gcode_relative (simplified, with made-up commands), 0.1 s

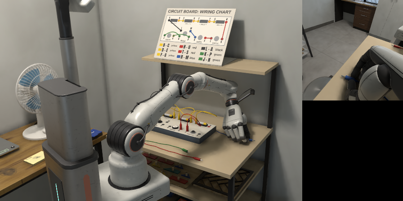R 724 -74 748, 20 -39 -90, -89 -45 0, 0, tips 25 51 154, 26 81 156, 9 61 105, -14 57 94, -30 56 85. Camera -537 -967 1519, 56 75 -34, 79 -61 -5

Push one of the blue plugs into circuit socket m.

G91 G1 X-0.3 Y0.4 Z1.3 A0.0 B0.0 C0.0 S0.3
M100 (thumb) -0.2 1.7 -0.7
M100 (index) 0.2 3.5 1.2
